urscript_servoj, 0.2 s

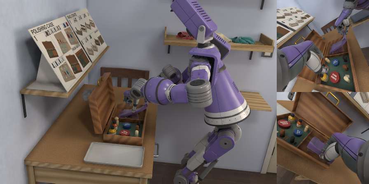R joints 53 12 -66 132 2 -107 54, 349 59 132, 5 1 -100, 96 29 5, 0, tips 16 40 123, 16 55 124, 7 45 62, -10 43 55. L joints 111 107 -104 128 111 -35 -41, 352 309 192, 15 -14 -98, -69 69 -21, 24, tips 15 -19 124, 15 -75 125, 6 -43 74, -10 -40 66. Torso joints 463. Base. Camera -147 1474 826, 34 -85 -39, -92 -39 5
servoj([0.9275, 0.2181, -1.1515, 2.2972, 0.0434, -1.8745, 0.9431]) # right
rq_move(255) # right
set_thumb([0.016, 0.040, 0.123]) # right
set_index([0.016, 0.055, 0.124]) # right
set_middle([0.007, 0.045, 0.062]) # right
set_ring([-0.010, 0.043, 0.055]) # right
servoj([1.9385, 1.8670, -1.8114, 2.2397, 1.9359, -0.6168, -0.7089]) # left
rq_move(190) # left
set_thumb([0.015, -0.019, 0.124]) # left
set_index([0.015, -0.075, 0.125]) # left
set_middle([0.006, -0.043, 0.074]) # left
set_ring([-0.010, -0.040, 0.066]) # left
set_torso([0.463])
set_base([0.000, 0.000, 0.0000])

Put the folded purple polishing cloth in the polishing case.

servoj([0.9273, 0.2204, -1.1493, 2.2898, 0.0451, -1.8648, 0.9414]) # right
set_thumb([0.016, 0.053, 0.117]) # right
set_index([0.019, 0.040, 0.118]) # right
set_middle([0.006, 0.045, 0.063]) # right
set_middle([0.006, -0.044, 0.074]) # left
set_ring([-0.010, -0.040, 0.065]) # left
